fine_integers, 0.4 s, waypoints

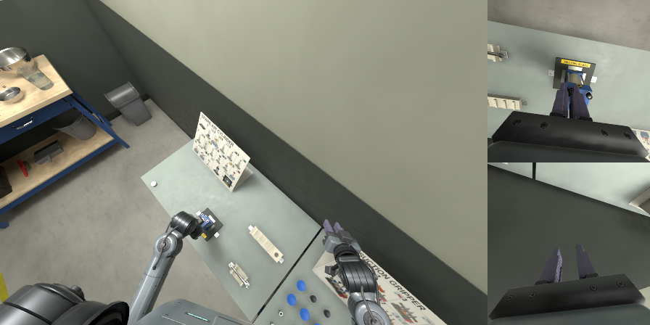R 363 -300 314, 71 0 -71, 0 100 -1, 30. L 220 236 170, 0 0 -100, 52 85 0, 10. Base. Head 15 64. Camera 220 16 992, 42 11 -90, 26 -97 0
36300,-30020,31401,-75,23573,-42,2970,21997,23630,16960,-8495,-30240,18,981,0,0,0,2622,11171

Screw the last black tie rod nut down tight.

36316,-30011,31406,-75,23572,-41,2970,21646,23546,17851,-8508,-30247,39,2481,-3,-10,-1,2638,11173
